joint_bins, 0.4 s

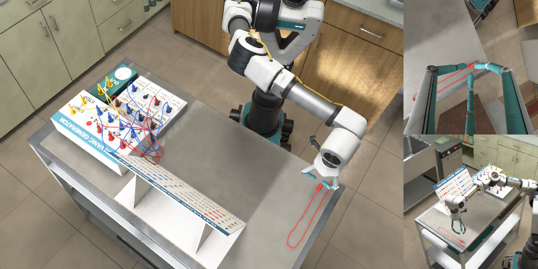R joints 115 -8 -105 61 129 -85 -37, 583 191 97, -22 10 -97, -18 97 14, 22, tips 0 -18 199, 15 9 199, -15 9 199. Torso joints 272. Base. Camera 1186 -84 1157, -54 -12 -84, -23 97 1

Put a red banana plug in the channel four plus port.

113 117 122 111 125 132 130 33 128 128 128 128 128 128 128 128 128 130 128 128 128
